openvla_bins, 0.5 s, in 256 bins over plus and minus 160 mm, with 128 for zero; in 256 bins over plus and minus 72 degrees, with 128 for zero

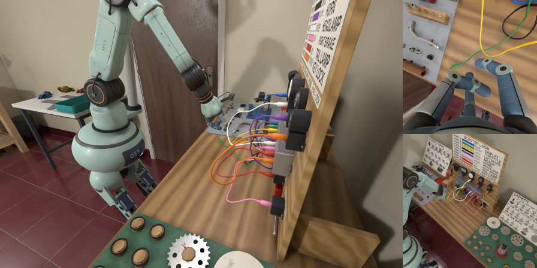R 97 -37 792, 50 67 55, -46 74 -48, 28, tips 0 28 103, 17 9 147, -17 9 146. Base. Camera 1305, -4 -88 -48

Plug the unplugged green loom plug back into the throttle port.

119 145 179 164 83 114 50 128 128 128 128 128 128 128 128 128 128 128 128
